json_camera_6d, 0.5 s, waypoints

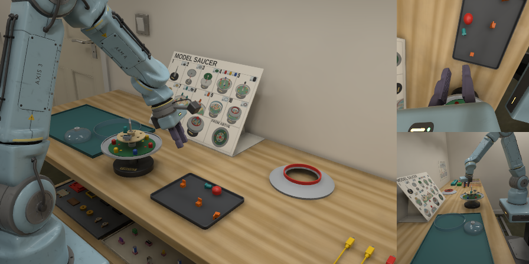R -50 29 977, 38 89 26, -30 39 -87, 23. Base. Camera 552, 0 -91 -41
{"arm": {"position": [-0.050, 0.029, 0.977], "rotation": [0.873, -0.256, -0.416, -0.302, 0.387, -0.872], "gripper": 0.023}, "base": [0.000, 0.000, 0.000]}

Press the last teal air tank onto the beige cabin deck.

{"arm": {"position": [0.018, 0.109, 0.970], "rotation": [0.937, 0.137, -0.321, -0.349, 0.382, -0.856], "gripper": 0.023}, "base": [0.000, 0.000, 0.000]}
